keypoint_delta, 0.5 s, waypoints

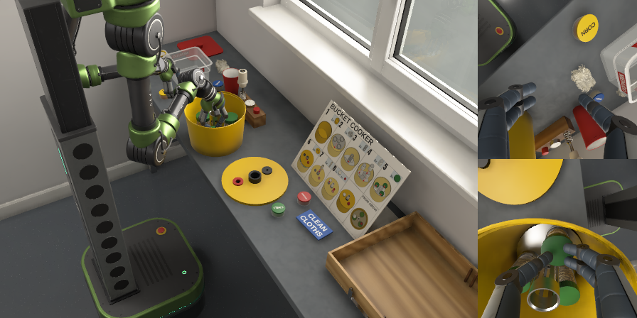R -103 1227 1509, 0 100 -1, -94 -1 -34, 15, tips 0 -15 144, 12 17 146, -12 17 146. L -267 1234 1771, 27 94 22, 22 -29 93, 65, tips 0 41 145, 12 -40 147, -12 -40 147. Base. Camera 2152, 0 68 73, 100 1 0

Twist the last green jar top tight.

R500510499505500500495500504t500498501i500500501m500500501 L501500499500498505498501497t500500500i500500500m500500500 B500500500
